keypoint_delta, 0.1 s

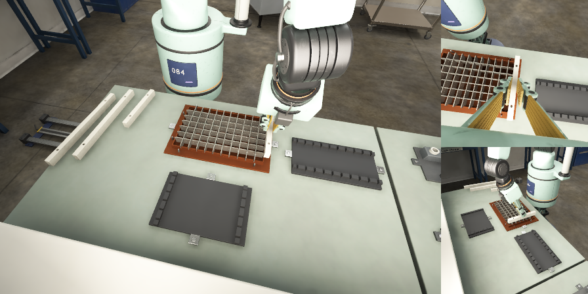R 167 484 459, 7 91 41, 98 2 -20, 15. Camera 581, 2 79 61, 100 -3 0

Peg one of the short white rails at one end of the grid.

R505510500520499497490498503
